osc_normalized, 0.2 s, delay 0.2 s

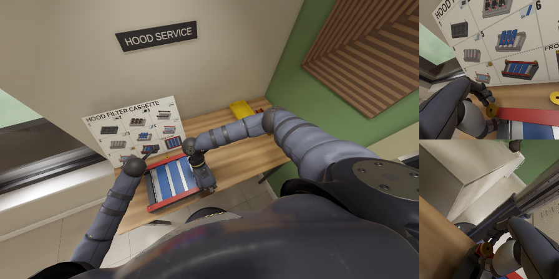R 283 -72 87, 0 0 -100, -98 -20 0, 27, tips 15 26 124, 24 68 126, 7 68 125, -10 40 66, -21 39 59. L 455 220 87, 0 0 -100, -81 -59 0, 28, tips 15 -25 124, 24 -68 125, 6 -68 125, -10 -40 66, -22 -40 59. Base. Head -18 58. Camera 116 -21 746, 50 -16 -85, -31 -95 0

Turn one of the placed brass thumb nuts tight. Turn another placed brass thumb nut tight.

[-0.004, 0.002, 0.000, 0.003, 0.003, -0.157, 0.59, 0.001, 0.002, -0.003, 0.000, 0.012, -0.002, 0.000, 0.000, -0.001, 0.000, 0.000, 0.000, 0.000, 0.000, 0.000, -0.002, 0.000, -0.001, -0.004, 0.005, -0.147, 0.55, 0.003, 0.011, 0.000, -0.003, 0.001, 0.001, 0.000, 0.019, 0.000, 0.000, 0.000, 0.000, 0.000, 0.000, 0.000, 0.000, 0.000, 0.000, 0.000, 0.000]
